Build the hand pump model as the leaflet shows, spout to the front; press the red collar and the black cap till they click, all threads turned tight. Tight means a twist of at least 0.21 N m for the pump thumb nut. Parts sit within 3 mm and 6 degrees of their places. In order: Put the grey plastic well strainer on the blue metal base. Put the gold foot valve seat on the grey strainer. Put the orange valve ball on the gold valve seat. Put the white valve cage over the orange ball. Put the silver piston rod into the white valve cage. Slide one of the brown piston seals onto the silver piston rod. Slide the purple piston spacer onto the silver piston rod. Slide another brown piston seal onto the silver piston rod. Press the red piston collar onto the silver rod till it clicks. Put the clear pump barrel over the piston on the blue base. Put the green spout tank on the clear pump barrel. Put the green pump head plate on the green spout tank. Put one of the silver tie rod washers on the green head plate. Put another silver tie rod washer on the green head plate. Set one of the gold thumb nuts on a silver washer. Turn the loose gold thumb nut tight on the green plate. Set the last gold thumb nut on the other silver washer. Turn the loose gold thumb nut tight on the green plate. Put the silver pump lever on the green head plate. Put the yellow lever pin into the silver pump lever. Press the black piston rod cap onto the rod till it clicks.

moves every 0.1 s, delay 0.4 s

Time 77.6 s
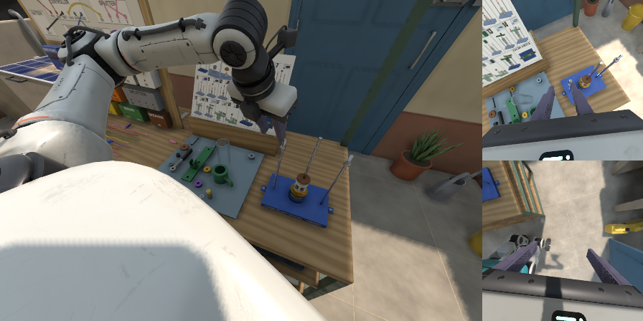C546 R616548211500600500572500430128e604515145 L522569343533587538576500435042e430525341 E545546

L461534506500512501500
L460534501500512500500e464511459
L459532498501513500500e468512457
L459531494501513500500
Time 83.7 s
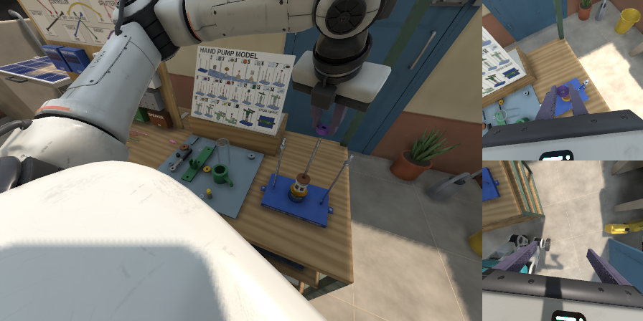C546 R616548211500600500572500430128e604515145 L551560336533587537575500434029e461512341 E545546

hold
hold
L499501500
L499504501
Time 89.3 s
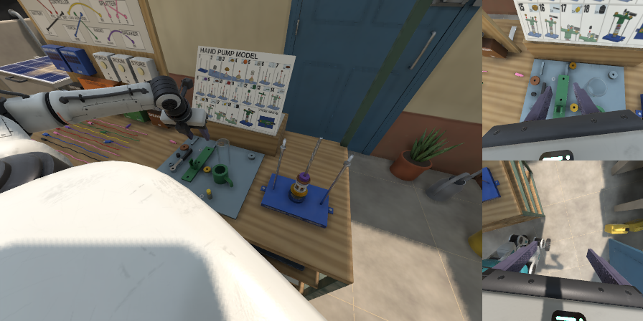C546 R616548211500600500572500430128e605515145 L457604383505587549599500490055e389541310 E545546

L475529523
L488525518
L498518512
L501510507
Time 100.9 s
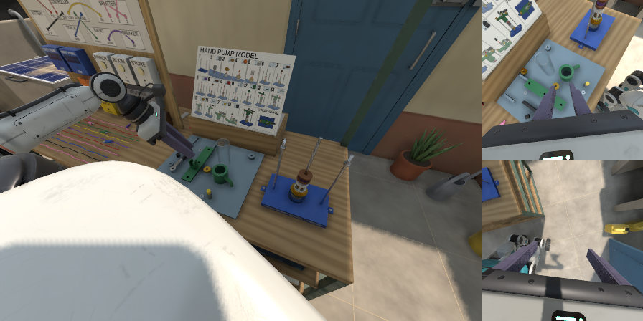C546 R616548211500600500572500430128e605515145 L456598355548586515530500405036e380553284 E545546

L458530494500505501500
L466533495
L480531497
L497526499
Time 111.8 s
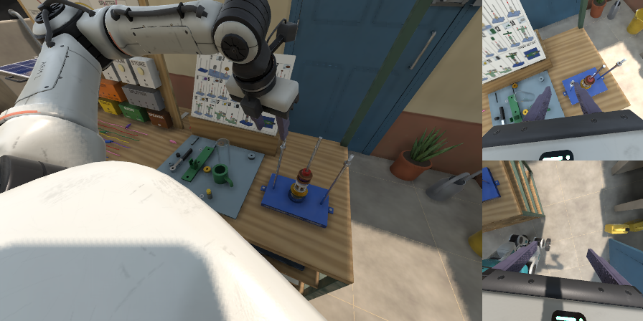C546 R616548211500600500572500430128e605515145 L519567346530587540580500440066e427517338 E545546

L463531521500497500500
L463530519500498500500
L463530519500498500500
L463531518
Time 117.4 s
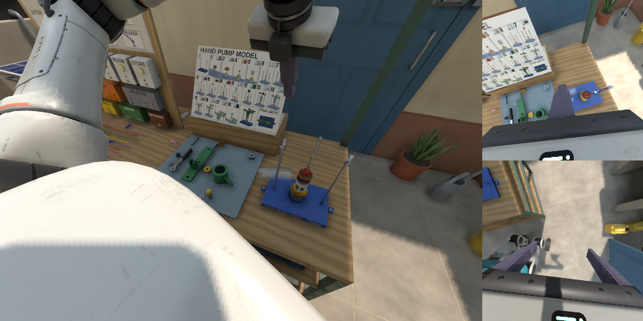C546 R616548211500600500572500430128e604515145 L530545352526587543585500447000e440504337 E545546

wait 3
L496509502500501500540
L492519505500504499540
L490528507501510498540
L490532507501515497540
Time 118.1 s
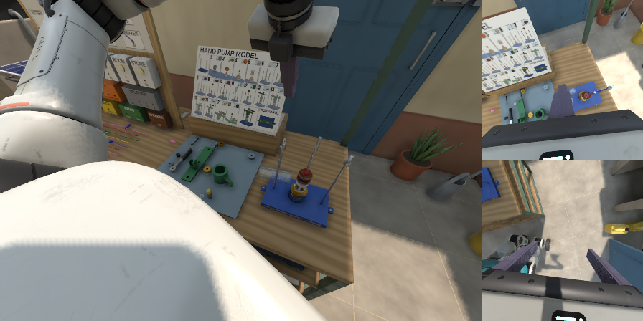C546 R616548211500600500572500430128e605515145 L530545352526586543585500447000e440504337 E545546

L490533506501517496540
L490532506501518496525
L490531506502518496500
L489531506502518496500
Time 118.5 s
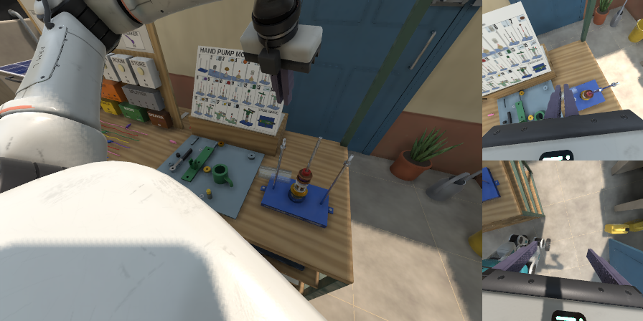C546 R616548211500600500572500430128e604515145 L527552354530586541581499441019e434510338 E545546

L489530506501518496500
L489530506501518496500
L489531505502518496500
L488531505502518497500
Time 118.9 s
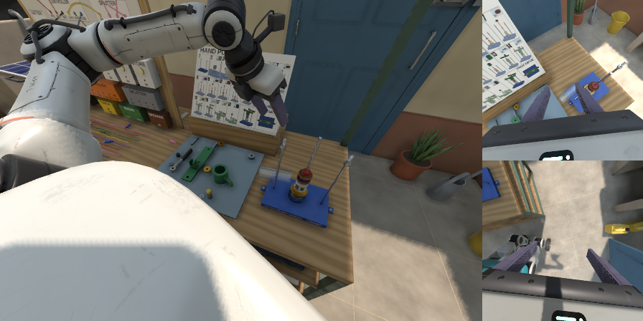C546 R616548211500600500572500430128e605515145 L523566357545583533562497422065e418524336 E545546

L489531504501518497500
L490531504501519496500
L491532503502519496500
L493533502502518496500
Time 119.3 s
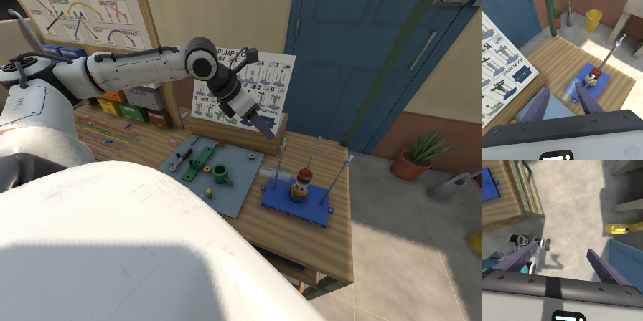C546 R616548211500600500572500430128e605515145 L518580359558579521539496408065e406534329 E545546

L495533501502518496500
L497533500502518497500
L499535499502518497500
L503536498502517496500e521500517
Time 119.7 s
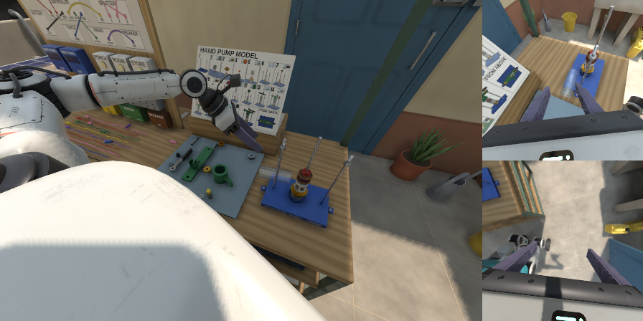C546 R616548211500600500572500430128e605515145 L514594361565575505512496401065e402537325 E545546

L507531497502512497500e521499516
L509523497501506499500
L508514498
L505507499
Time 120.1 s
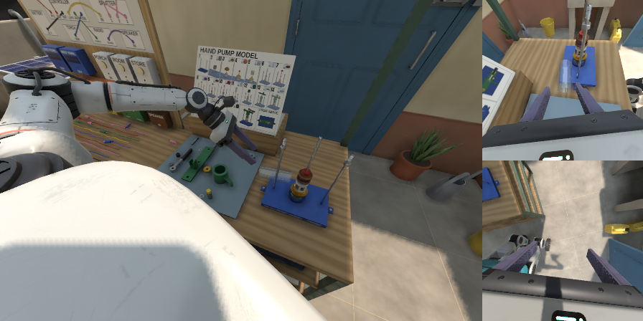C546 R616548211500600500572500430128e605515145 L512608361568572488485498401065e406537329 E545546

L502502499
L501501499
hold
hold
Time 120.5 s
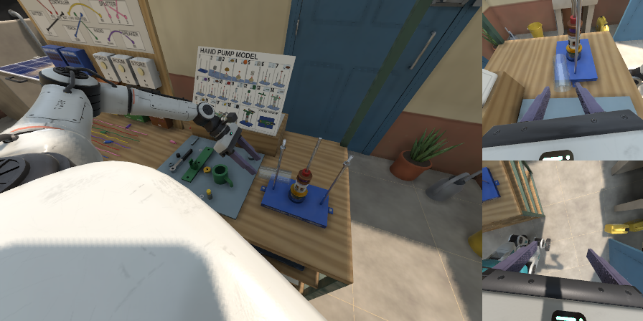C546 R616549211500600500572500430128e604515145 L515620360568570481473500404065e414538335 E545546

hold
L507506498
L514513496
L516516496
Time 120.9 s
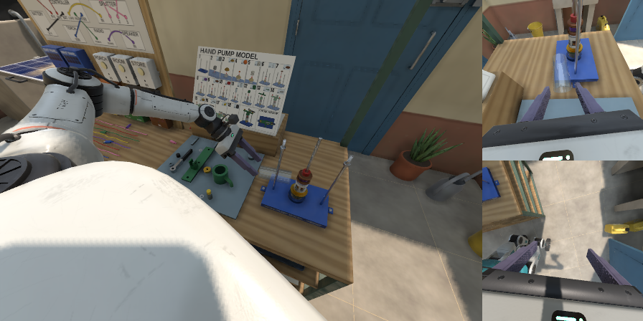C546 R616549211500600500572500430128e604515145 L516620360568570481473500404065e415538335 E545546

L513514497
L510510497
L507507498501500500460
L503504499501500500460
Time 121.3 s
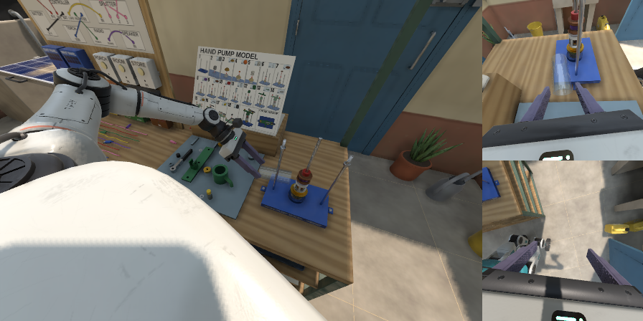C546 R616549211500600500572500430128e604515145 L520624359568570481473500404065e418539336 E545546

L501501500500500500460
L499500500500500500460
L500500500500500500490
L500500500500500500490
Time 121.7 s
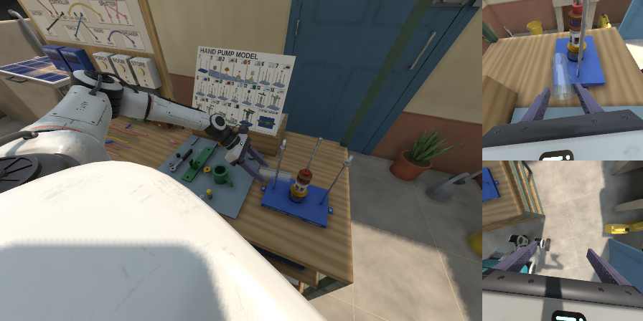C546 R616549211500600500572500430128e604515145 L524628357568570481473500404065e422541339 E545546

L500498500500500500490
L500489501
L501478501501501501500
L503464503505504504500
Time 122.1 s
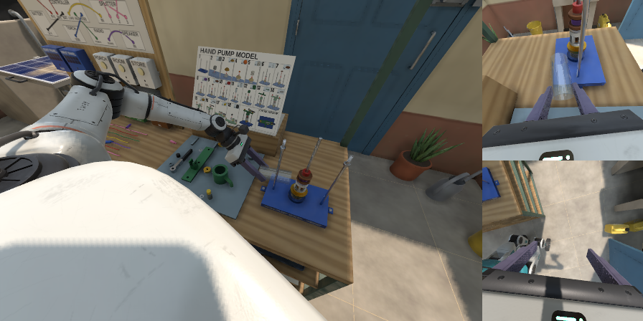C546 R616549211500600500572500430128e605515145 L524628357568570481473500404052e422541339 E545546

L504455505509508508500
L505452505513510512500
L506454504516512514500
L507455503518513515500
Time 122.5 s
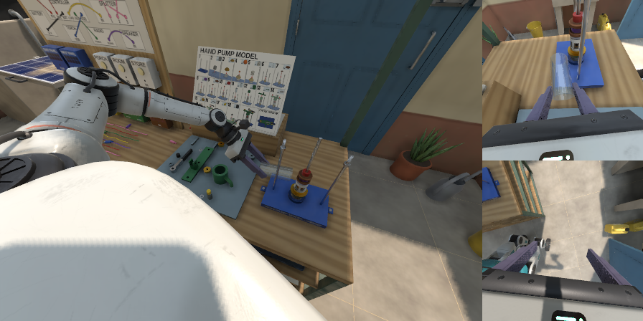C546 R616549211500600500572500430128e605515145 L524622358567572481472501404052e421539338 E545546

L509455502518513515500e527468505
L510455500518512515500e531463503
L510455498517512515500
L511455496517513515500
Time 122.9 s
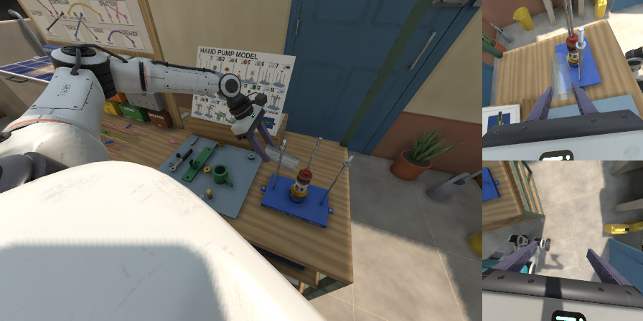C546 R616549211500600500572500430128e605515145 L526602360550586489456514411052e423530339 E545546

L512455496517513515500
L512455495518512515500e539462489
L511454493518512515500
L510454491518513515500
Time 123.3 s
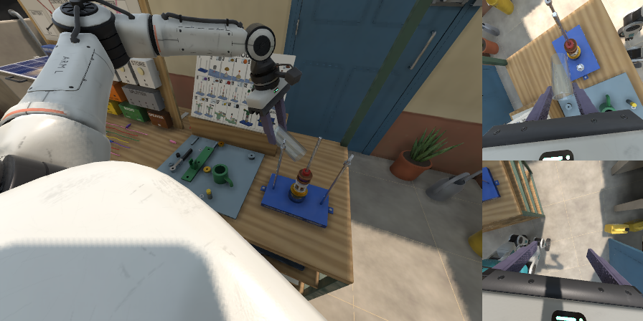C546 R616548211500600500572500430128e605515145 L530582360528596506436523427052e436515340 E545546

L511454489517513515500
L512455487517512515500e535469475
L512456484517512515500e533470471
L513459480518512515500e532473469
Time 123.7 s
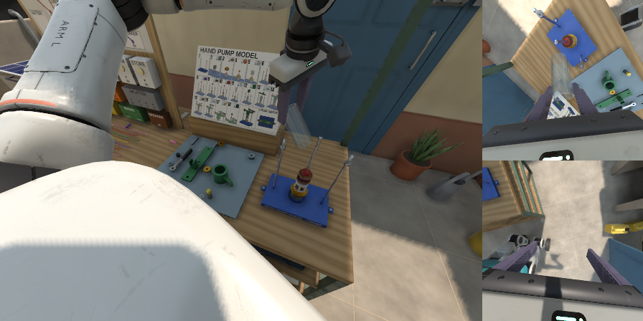C546 R616548211500600500572500430128e604515145 L535562357509596528418523447052e452500336 E545546

L516465476517512514500e532478468
L520480470515511513500e535484469
L522497467513509511500e535492472
L516518476508506506500e527501485
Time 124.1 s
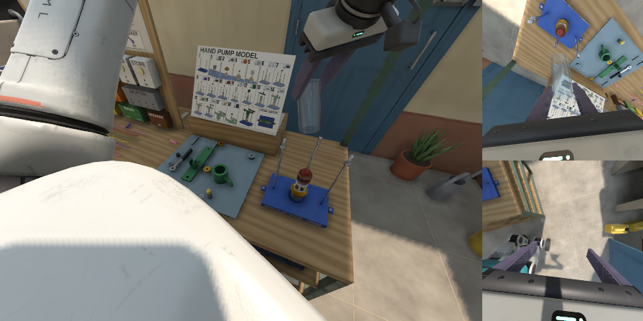C546 R616548211500600500572500430128e604515145 L540542351495586551406513469052e467486326 E545546

L508536489e517509499
L501548498e512514508
L500553500499500500500e513516509
L500554500
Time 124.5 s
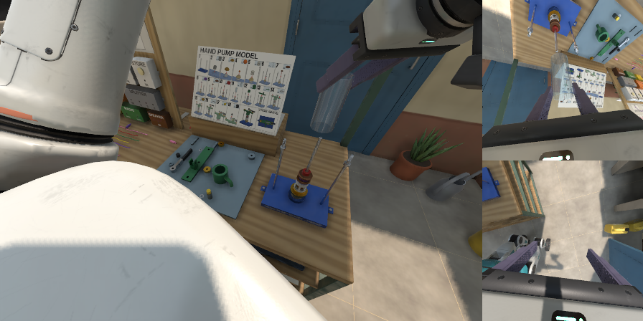C546 R616548211500600500572500430128e604515145 L549536338490571570401500485052e482479313 E545546

L500551499
L500541499
L500529500
L500517500
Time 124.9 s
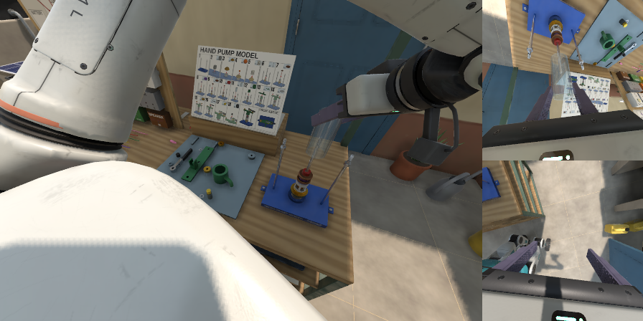C546 R616548211500600500572500430128e605515145 L550557337490570570401500486052e489485314 E545546

L500509500
Le502499498
L500501500
hold
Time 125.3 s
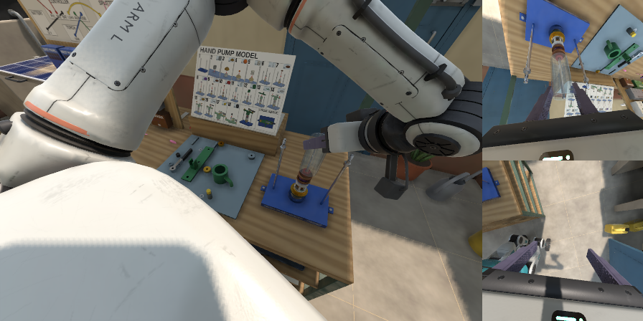C546 R616548211500600500572500430128e604515145 L550573337490571570401500486052e495492317 E545546

hold
hold
L499502500
L499505501500500501500
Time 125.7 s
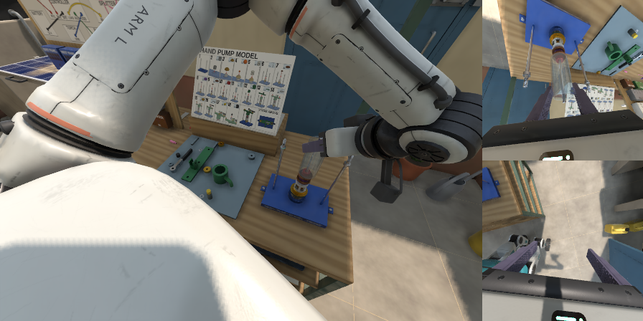C546 R616548211500600500572500430128e605515145 L550575337490571570401500486052e496493317 E545546

L499507501
L500509501
L500515500
L500523499
L500532499
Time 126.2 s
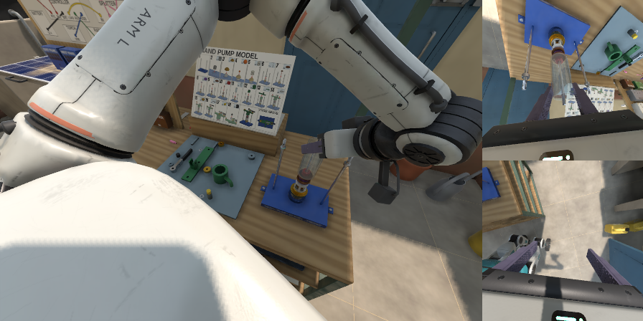C546 R616548211500600500572500430128e605515145 L550577337489571570401499486052e496494318 E545546

L500537500e513518501
L499530500e510514500
L500519499
L500512499
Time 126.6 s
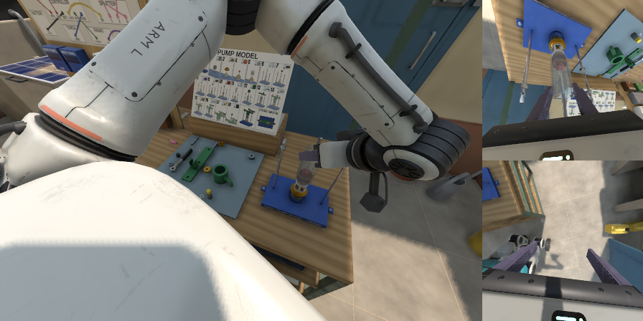C546 R616548211500600500572500430128e605515145 L550585337489571570401499486052e499497318 E545546

L500509500
L500505501
hold
hold
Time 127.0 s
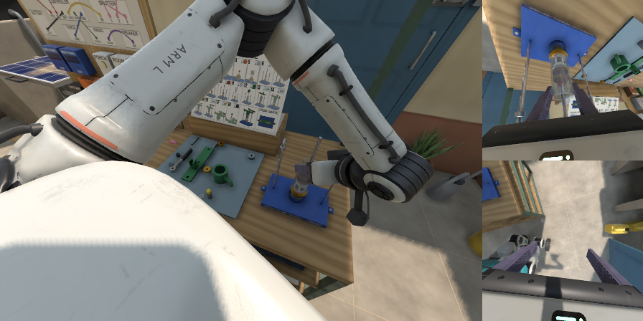C546 R616548211500600500572500430128e605515145 L550596337489571570401499486052e503503319 E545546

hold
L500500500
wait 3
L500500500500500500511
hold
hold
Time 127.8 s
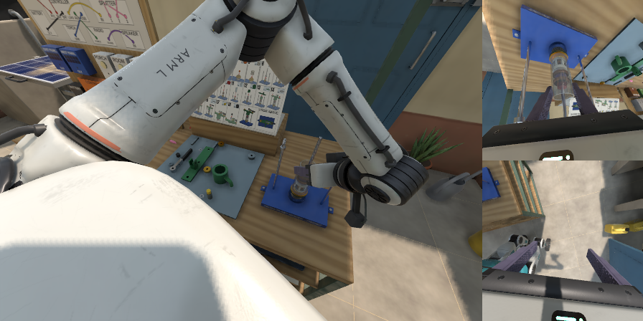C546 R616548211500600500572500430128e605515145 L550598337489571570401499486052e504505319 E545546

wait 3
L500498498
L501492491
L500485484500499500500
L495480477499498499500
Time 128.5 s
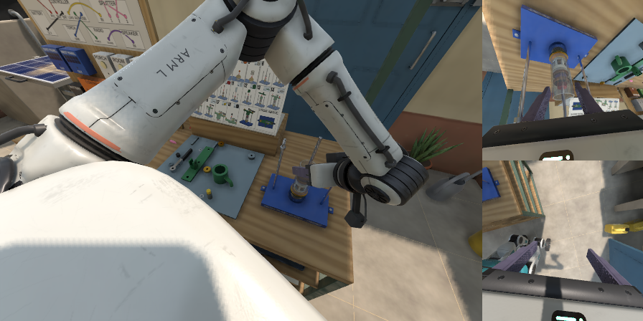C546 R616548211500600500572500430128e604515145 L550598337489571570401499486063e504505319 E545546

L484479472497494497500
L470481470495487494500e484481501
L459487474492482492500e476483509
L452497485491479491500e467489520
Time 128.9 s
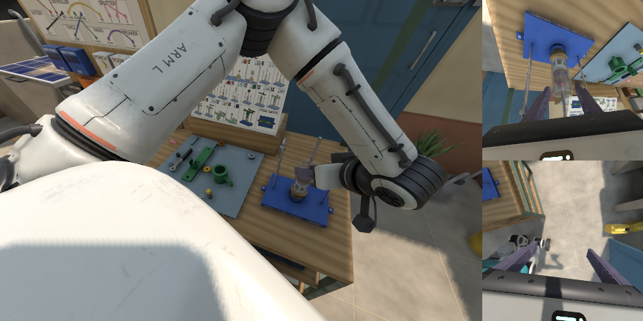C546 R616548211500600500572500430128e604515145 L549593332489571570401499485063e504503317 E545546

L450508499490477490511e459497528
L452516512490476490500e451505532
L455520520490477490500e445511532
L459520525490477490500
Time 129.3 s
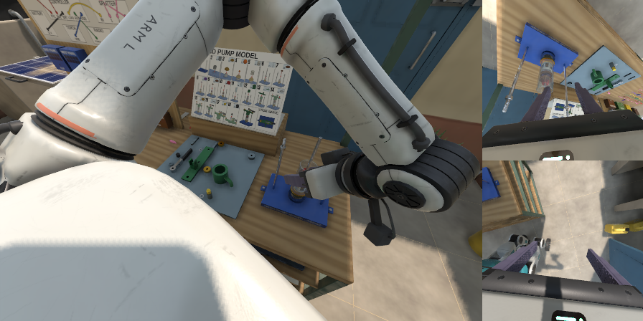C546 R616548211500600500572500430128e604515145 L536586321484578560406507466063e497496318 E545546

L462517528490477490500e431527530
L463514531491478490500e424540526
L463512533491478490500e422542515
L463510534491478490500e425542503
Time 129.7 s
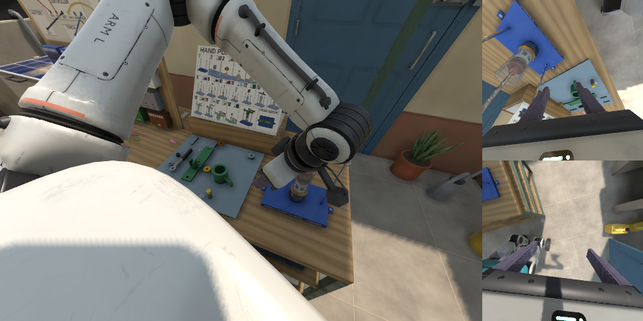C546 R616548211500600500572500430128e604515145 L516593326480589542425514435074e476497331 E545546

L464510533491478490500e432539493
L465514532491478490500
L468521530492478490500
L472530525493480491500
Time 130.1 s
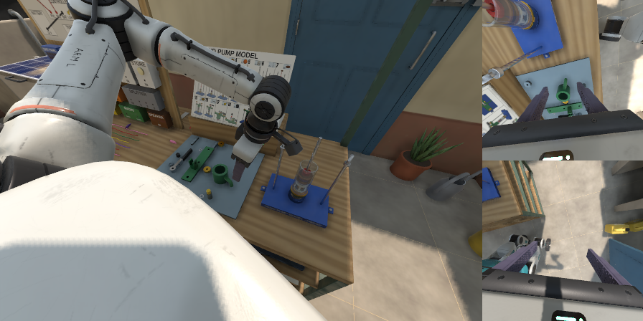C546 R616548211500600500572500430128e605515145 L500599340484596522454512412074e444512341 E545546

L478535519494484494500
L486531512497491497500
L494523506499497498500
L498514502
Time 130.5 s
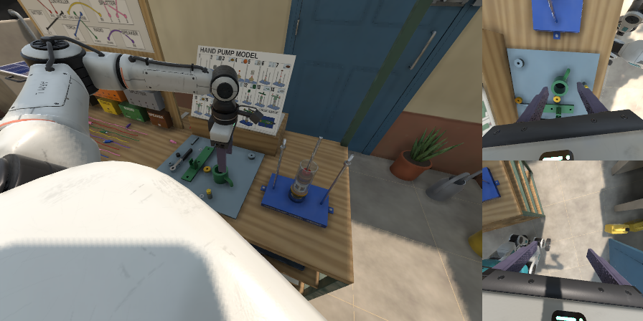C546 R616548211500600500572500430128e605515145 L485606353495600505486504401074e417527336 E545546

L500507501501500500500
hold
L501501499
hold
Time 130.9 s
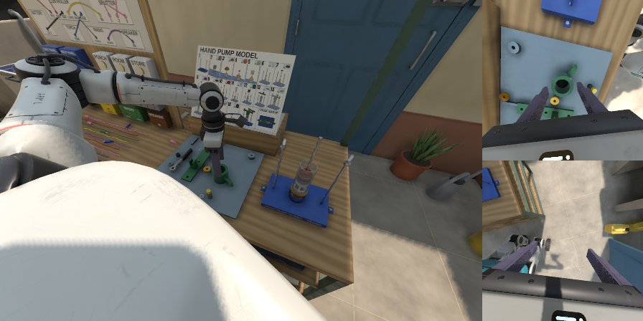C546 R616548211500600500572500430128e604515145 L480618357500600499498499400074e411533332 E545546

L500500500
hold
hold
L500507500
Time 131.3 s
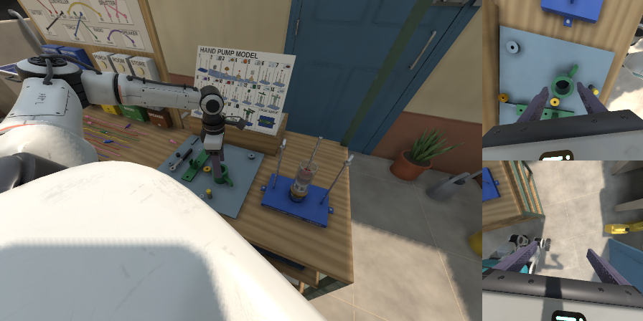C546 R616548211500600500572500430128e605515145 L480620357500600500498500400074e411533333 E545546

L500514500
L499516500
L499513500e501505502
L500510500e502506502
L500509500
hold
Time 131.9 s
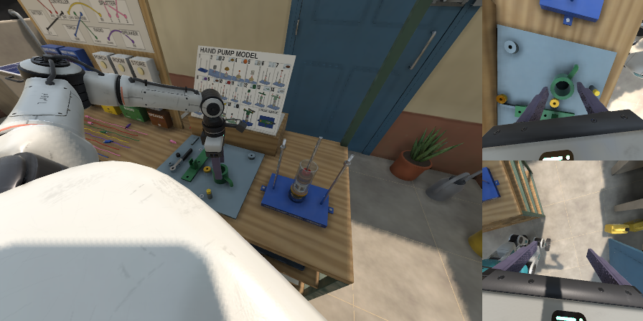C546 R616548211500600500572500430128e605515145 L480623357500600500498500400074e412533333 E545546

hold
hold
L500500500500500500460
L500500500500500500460
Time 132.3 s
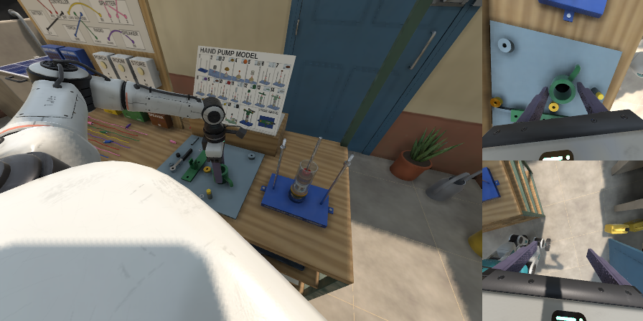C546 R616548211500600500572500430128e605515145 L480628357500600500498500400074e413535334 E545546

L500500500500500500460
hold
L500500500500500500460
L500500500500500500490
L501495500500500500490
L502485499500500500490
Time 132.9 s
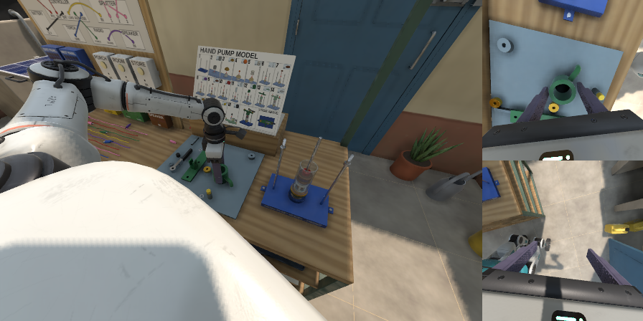C546 R616548211500600500572500430128e605515145 L479628357500600500498500400070e413535334 E545546

L507473498500502500500
L515462495500506500500
L522456493500511500500
L526456491500515500500
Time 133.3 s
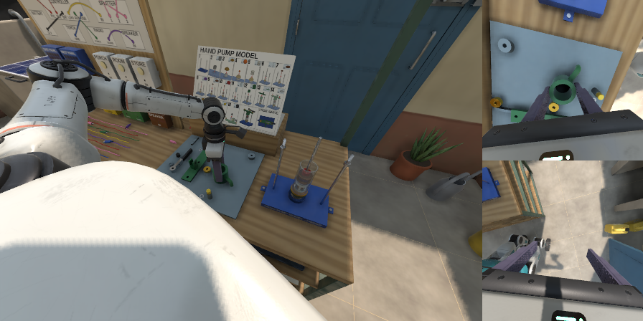C546 R616548211500600500572500430128e605515145 L480627357500600500498500400061e413535334 E545546

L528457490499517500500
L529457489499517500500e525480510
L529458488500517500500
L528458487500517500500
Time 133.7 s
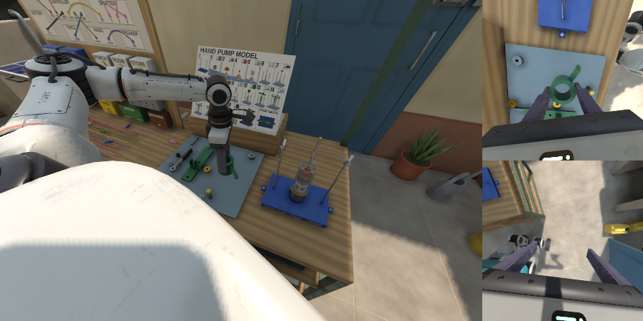C546 R616548211500600500572500430128e605515145 L487610355500600500486501401061e414533334 E545546

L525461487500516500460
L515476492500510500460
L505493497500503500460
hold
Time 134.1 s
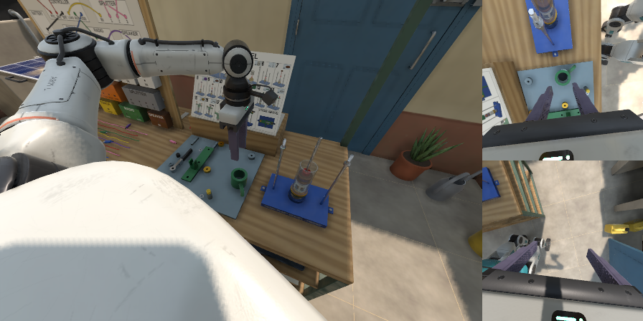C546 R616548211500600500572500430128e604515145 L499591350500600500461500408051e424525338 E545546

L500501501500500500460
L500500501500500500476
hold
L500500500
